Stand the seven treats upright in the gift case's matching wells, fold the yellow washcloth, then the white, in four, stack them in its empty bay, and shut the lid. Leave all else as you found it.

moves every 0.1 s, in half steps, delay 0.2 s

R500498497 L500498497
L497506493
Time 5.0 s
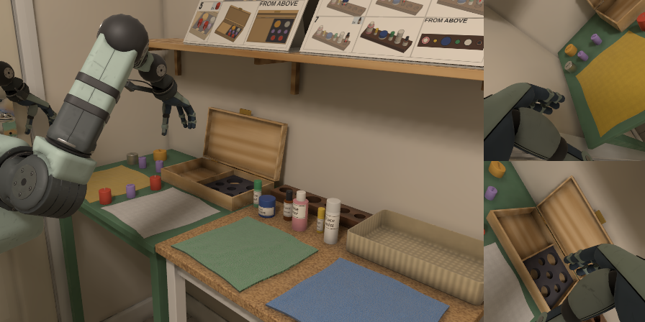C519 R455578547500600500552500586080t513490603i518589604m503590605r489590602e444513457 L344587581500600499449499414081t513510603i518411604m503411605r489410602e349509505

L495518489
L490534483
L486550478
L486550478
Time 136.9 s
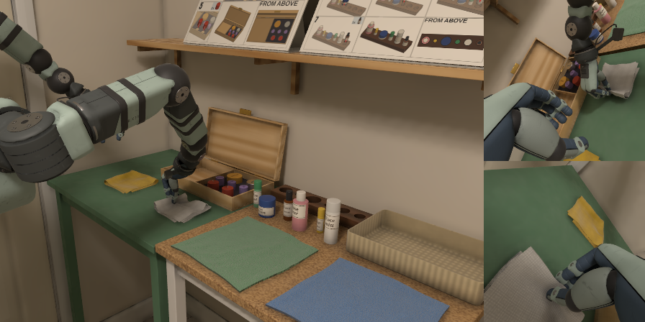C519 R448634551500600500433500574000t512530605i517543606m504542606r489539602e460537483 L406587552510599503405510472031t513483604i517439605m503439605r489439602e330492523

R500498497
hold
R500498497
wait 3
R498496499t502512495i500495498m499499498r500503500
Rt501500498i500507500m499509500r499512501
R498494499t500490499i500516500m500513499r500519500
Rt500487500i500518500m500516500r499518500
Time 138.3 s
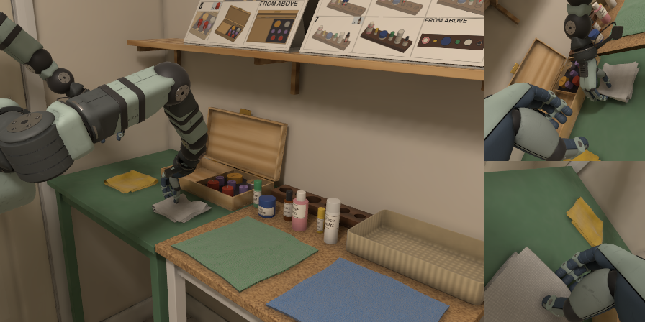C519 R449633551500600500432500574028t512519604i517561606m503559605r489559602e460537483 L406587552510599503405510472031t513483604i517439605m503439605r489439602e330493523

R499452502500502500500i500499500
R502444514500510500500t500498500i500501500m500502500r500502500
R508446527500520500500
R510460541500528500500
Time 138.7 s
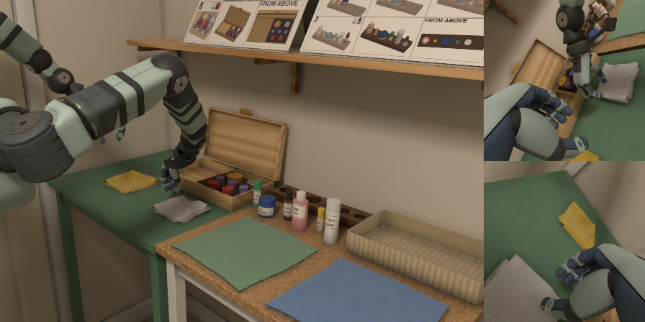C519 R449625552500600500434500575030t512518604i517561606m503561605r490561602e459532481 L406587552510599503405510472031t513483604i517439605m503439605r489439602e330492523

R512478548500532500500
R510490541500528500500
R506494529500520500500
R502496514500510500500
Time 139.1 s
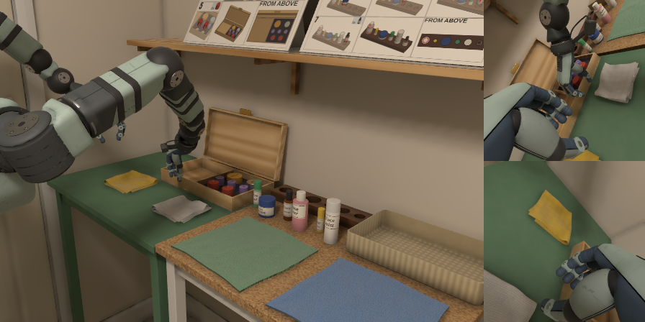C519 R451618561500600500450500587033t512516604i517562606m503563605r490563602e457529482 L406587552510599503405510472031t513483604i517439605m503439605r489439602e330493524

R500496503
hold
hold
B500500501
B502502509
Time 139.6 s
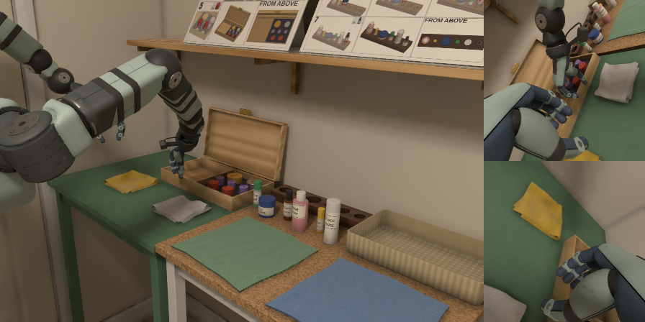C519 R452617564500600500456500590033t512516604i517562606m503563605r490563602e456530483 L406587552510599503405510472031t513483604i517439605m503439605r489439602e330492523

B505507525
B508512543
B510516556
B511518564
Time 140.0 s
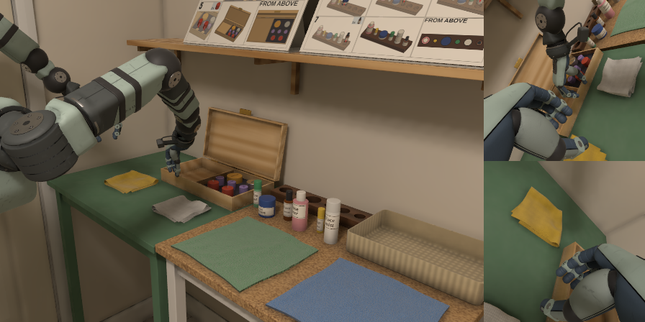C519 R446617569500600500452500587033t512516604i517562606m503563605r490563602e454530488 L400586556509599504406510467031t513483604i517439605m503439605r489439602e327493524

B512519568
B511517565
B510515556
B508512543
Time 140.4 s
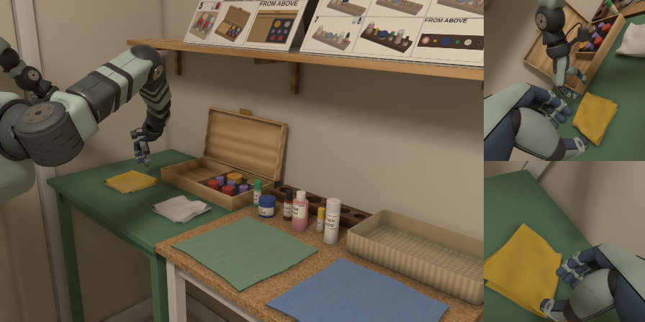C519 R416617593500600500436500577033t512516604i517562606m503563605r490563602e441530512 L373587571509599505414510450031t513483604i517439605m503439605r489439602e310493525

B505507526
hold
hold
hold
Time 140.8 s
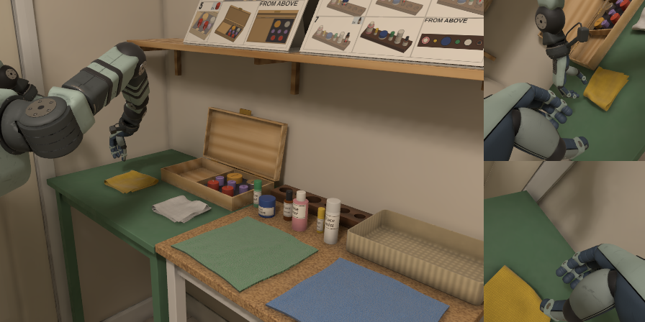C519 R397617603501600500428501569033t512516604i517562606m503563605r490563602e429529528 L357587577509599506420511441031t513483604i517439605m503439605r489439602e297492524

hold
hold
hold
hold
